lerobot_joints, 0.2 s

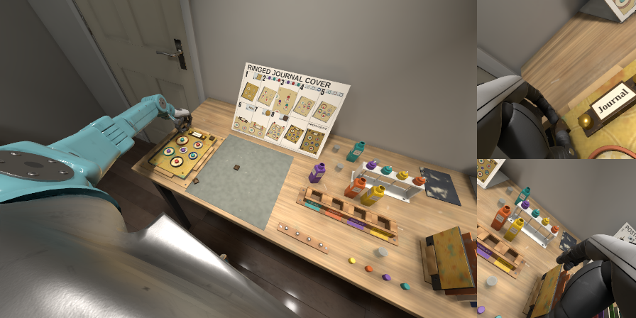R joints 18 53 -3 139 45 -97 39, 400 -304 230, 0 0 -100, 100 0 0, 96, tips 15 -12 123, 21 106 124, 4 106 125. L joints 40 51 -24 39 72 -41 -25, 518 616 20, 0 0 -100, -98 -19 0, 7, tips 20 -31 107, 18 -61 109, 6 -45 63. Torso joints 350. Base. Head 34 51. Camera 117 43 599, 52 35 -78, 56 -83 0
{"right_j1.pos": 18.3, "right_j2.pos": 53.0, "right_j3.pos": -3.3, "right_j4.pos": 139.5, "right_j5.pos": 45.3, "right_j6.pos": -97.3, "right_j7.pos": 39.3, "right_grip.pos": 100, "right_thumb_x.pos": 15.0, "right_thumb_y.pos": -12.0, "right_thumb_z.pos": 123.1, "right_index_x.pos": 21.2, "right_index_y.pos": 105.6, "right_index_z.pos": 124.3, "right_middle_x.pos": 4.0, "right_middle_y.pos": 106.3, "right_middle_z.pos": 125.3, "left_j1.pos": 39.8, "left_j2.pos": 51.1, "left_j3.pos": -24.1, "left_j4.pos": 38.9, "left_j5.pos": 72.5, "left_j6.pos": -41.2, "left_j7.pos": -24.7, "left_grip.pos": 7, "left_thumb_x.pos": 20.1, "left_thumb_y.pos": -30.8, "left_thumb_z.pos": 107.2, "left_index_x.pos": 17.9, "left_index_y.pos": -60.8, "left_index_z.pos": 109.3, "left_middle_x.pos": 6.4, "left_middle_y.pos": -44.8, "left_middle_z.pos": 62.5, "t1.pos": 350.3, "forward.pos": 0.0, "left.pos": 0.0, "turn_left.pos": 0.0, "pan.pos": 34.1, "tilt.pos": 51.0}

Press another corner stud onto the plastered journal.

{"right_j1.pos": 18.2, "right_j2.pos": 53.0, "right_j3.pos": -3.3, "right_j4.pos": 139.5, "right_j5.pos": 45.3, "right_j6.pos": -97.3, "right_j7.pos": 39.3, "right_grip.pos": 100, "right_thumb_x.pos": 15.0, "right_thumb_y.pos": -12.0, "right_thumb_z.pos": 123.1, "right_index_x.pos": 21.2, "right_index_y.pos": 105.6, "right_index_z.pos": 124.3, "right_middle_x.pos": 4.0, "right_middle_y.pos": 106.3, "right_middle_z.pos": 125.3, "left_j1.pos": 39.5, "left_j2.pos": 51.3, "left_j3.pos": -24.0, "left_j4.pos": 39.3, "left_j5.pos": 72.7, "left_j6.pos": -41.2, "left_j7.pos": -24.8, "left_grip.pos": 9, "left_thumb_x.pos": 20.1, "left_thumb_y.pos": -28.8, "left_thumb_z.pos": 107.2, "left_index_x.pos": 17.8, "left_index_y.pos": -61.8, "left_index_z.pos": 109.2, "left_middle_x.pos": 6.4, "left_middle_y.pos": -44.9, "left_middle_z.pos": 62.5, "t1.pos": 350.4, "forward.pos": -0.1, "left.pos": 0.0, "turn_left.pos": 0.0, "pan.pos": 34.0, "tilt.pos": 51.0}
